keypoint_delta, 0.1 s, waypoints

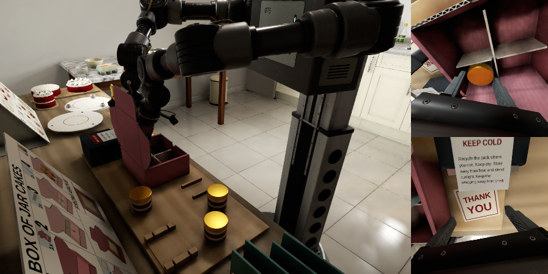R -250 456 914, 0 100 0, -74 0 67, 110. L -218 448 762, -34 94 -5, 12 0 -99, 61. Base. Camera 528, 1 46 89, 100 -1 0

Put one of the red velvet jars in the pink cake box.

R500500500499500499502501502 L500501500501500496500500505 B500500500
